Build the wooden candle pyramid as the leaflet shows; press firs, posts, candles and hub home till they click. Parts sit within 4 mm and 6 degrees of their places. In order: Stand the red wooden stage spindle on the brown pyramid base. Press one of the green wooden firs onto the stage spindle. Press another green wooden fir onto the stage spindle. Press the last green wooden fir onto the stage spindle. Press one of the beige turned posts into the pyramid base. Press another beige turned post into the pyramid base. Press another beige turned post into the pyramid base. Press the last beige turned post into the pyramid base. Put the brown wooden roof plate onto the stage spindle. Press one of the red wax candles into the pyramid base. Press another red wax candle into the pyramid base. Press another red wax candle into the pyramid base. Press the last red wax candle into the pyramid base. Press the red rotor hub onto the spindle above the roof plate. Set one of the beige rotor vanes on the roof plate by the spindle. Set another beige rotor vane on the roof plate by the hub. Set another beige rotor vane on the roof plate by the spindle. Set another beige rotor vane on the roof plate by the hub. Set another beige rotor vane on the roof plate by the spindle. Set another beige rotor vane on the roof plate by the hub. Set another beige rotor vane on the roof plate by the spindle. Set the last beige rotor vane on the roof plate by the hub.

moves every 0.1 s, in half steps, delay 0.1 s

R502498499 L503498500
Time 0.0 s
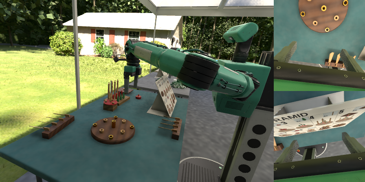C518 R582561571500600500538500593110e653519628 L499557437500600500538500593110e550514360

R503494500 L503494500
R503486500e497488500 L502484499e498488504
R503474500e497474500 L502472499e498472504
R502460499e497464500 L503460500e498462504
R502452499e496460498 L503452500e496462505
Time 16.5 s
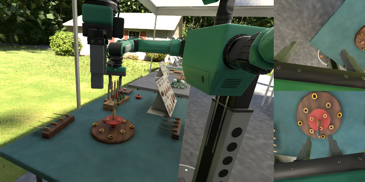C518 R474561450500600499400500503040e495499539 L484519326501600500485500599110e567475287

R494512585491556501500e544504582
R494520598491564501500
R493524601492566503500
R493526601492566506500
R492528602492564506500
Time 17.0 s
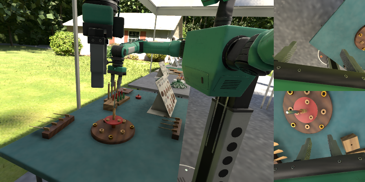C518 R472566474495600493417500556040e508501560 L484519327500600500485500599110e567476287

R492528602493564507500e570506571
R493528601495564506500
R495530600496564508500
R495532600497564510500
R496530594497566510500
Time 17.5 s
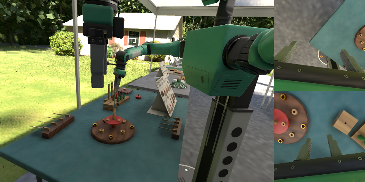C518 R470574501483598494464500593040e527503579 L484519327501600500485500599110e567476287

R498530587499566508500
R499528574501564509500e534502520
R501526560501564509500e521500512
R502522548503564510500e509502506
R503522542504566509500
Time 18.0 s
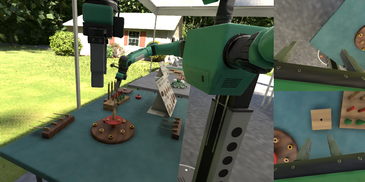C518 R469583522475597507525500597040e539505587 L484519327501600500485500599110e567475287

R502520538504566509500
R503520535506566508500
R504518534507566507500
R506520535506566505500
R504522537506564505500e477512485
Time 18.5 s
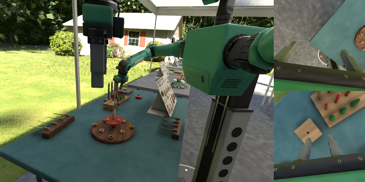C518 R470588532478594527577499564040e538508586 L483519327501600500485500599110e567475287

R505522538508564504500e472508481
R505526538510560503500
R505534538508552501500
R503540532506534501500
R501538526503516500500
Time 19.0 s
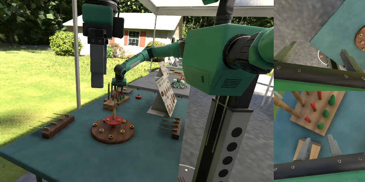C518 R470597543494591542599499515040e533511582 L483519327501600500485500599110e567475287

R500528514
R502512506
hold
hold
hold
hold
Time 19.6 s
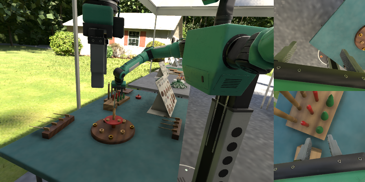C518 R470602546496590543599499511040e532514582 L483519327501600500485500599110e567475287

hold
R500498497
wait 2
R503498500
hold
R503500500
R503510510
R500522520
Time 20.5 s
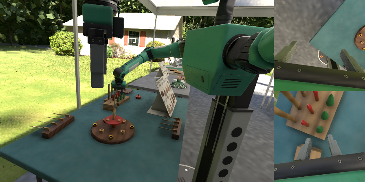C518 R470602545496590543599499511040e532514581 L484519327501600500485500599110e567475287

R500534524
R500540524
R501540522
R501538519500500503500
R500532514
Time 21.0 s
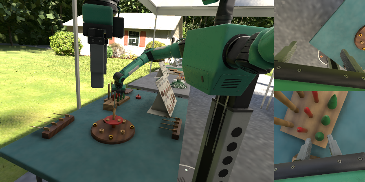C518 R470612552496590543599499511040e533516581 L483519327501600500485500599110e567475287

R501522512
R502510506
Re492496496
hold
R502496499500500500460
